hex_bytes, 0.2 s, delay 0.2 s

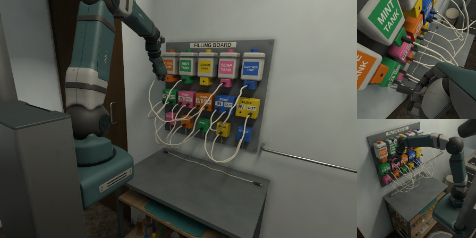R -114 85 1084, -33 60 73, 62 72 -31, 0, tips 18 37 106, 19 53 108, 6 45 62. Base. Camera 591, 1 28 96, 100 -3 0

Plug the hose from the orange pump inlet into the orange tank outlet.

81080B81A7EE7F3811FFF800800800800800800800800800800800800
